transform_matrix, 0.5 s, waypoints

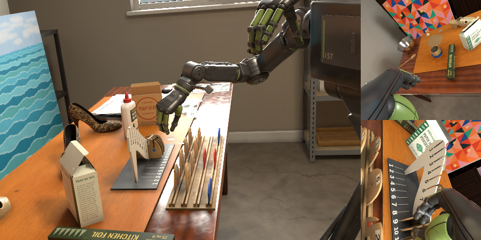R 495 -405 130, 11 -20 -97, 94 34 4, 12, tips 15 33 124, 24 60 125, 6 60 125, -10 40 66, -21 39 60. L 444 183 484, 0 0 -100, -100 0 0, 96, tips 15 12 123, 21 -106 124, 4 -106 125, -13 -107 122, -28 -104 102. Base. Camera 967 943 625, -34 -89 -31, -92 38 -8
right matrix: -0.325 0.939 0.115 0.495 0.919 0.342 -0.195 -0.405 -0.222 0.042 -0.974 0.130; gripper: 0.012; thumb: 0.015 0.033 0.124; index: 0.024 0.060 0.125; middle: 0.006 0.060 0.125; ring: -0.010 0.040 0.066; little: -0.021 0.039 0.060
left matrix: 0.000 -1.000 -0.003 0.444 -1.000 0.000 0.000 0.183 0.000 0.003 -1.000 0.484; gripper: 0.096; thumb: 0.015 0.012 0.123; index: 0.021 -0.106 0.124; middle: 0.004 -0.106 0.125; ring: -0.013 -0.107 0.122; little: -0.028 -0.104 0.102
base: 0.000 0.000 0.000

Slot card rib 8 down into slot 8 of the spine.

right matrix: 0.197 0.980 0.027 0.444 0.955 -0.186 -0.230 -0.377 -0.221 0.072 -0.973 0.125; gripper: 0.013; thumb: 0.016 0.033 0.124; ring: -0.010 0.041 0.066
left matrix: 0.000 -1.000 -0.003 0.443 -1.000 0.000 0.000 0.184 0.000 0.003 -1.000 0.484
